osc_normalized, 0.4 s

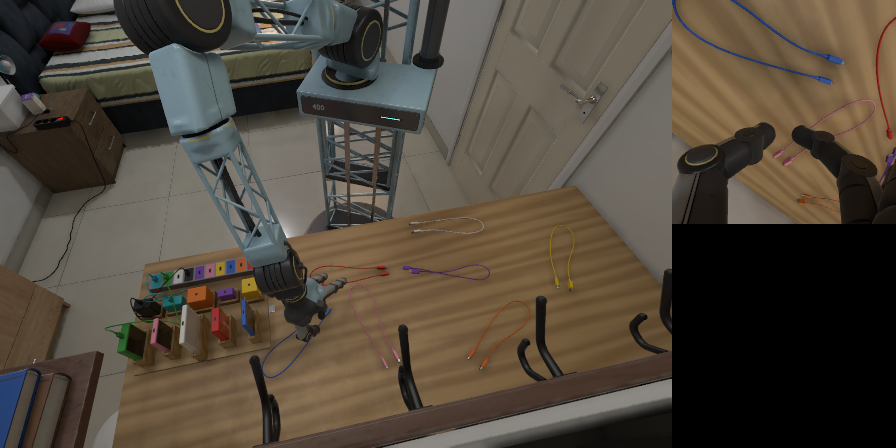R 649 79 154, -2 21 -98, -100 6 3, 17, tips 0 -22 176, 30 125 157, 0 19 178, -30 125 157. Camera 904 252 1016, -54 -21 -81, -31 95 -4

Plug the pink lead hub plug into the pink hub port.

[-0.066, 0.529, -0.098, 0.329, -0.078, -0.540, 0.77, 0.000, 0.000, 0.000, 0.000, 0.000, 0.000, 0.000, 0.000, 0.000, 0.000, 0.000, 0.000]
